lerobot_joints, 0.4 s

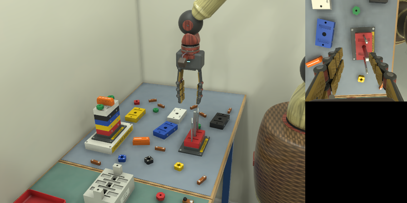R joints 2 -7 32 112 0 42 93, 448 -13 196, 0 0 -100, -100 9 0, 53. Torso joints 273. Camera 243 1006 705, 29 -84 -45, -95 -30 -5
{"j1.pos": 2.0, "j2.pos": -7.0, "j3.pos": 32.4, "j4.pos": 112.1, "j5.pos": -0.1, "j6.pos": 42.2, "j7.pos": 93.4, "grip.pos": 40, "t1.pos": 273.1}

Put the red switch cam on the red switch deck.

{"j1.pos": 9.9, "j2.pos": 5.5, "j3.pos": 30.1, "j4.pos": 98.4, "j5.pos": 0.1, "j6.pos": 45.8, "j7.pos": 89.6, "grip.pos": 34, "t1.pos": 273.1}
